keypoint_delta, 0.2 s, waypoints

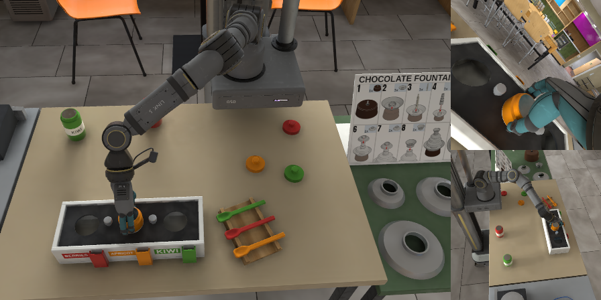R -212 871 504, -1 100 -1, 7 -1 -100, 51, tips 14 4 105, 18 68 105, 4 68 105. Base. Camera 962, 2 77 64, 100 -2 0

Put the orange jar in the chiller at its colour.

R500502500501501485499501514t502520499i499488499m501493499 B500500500
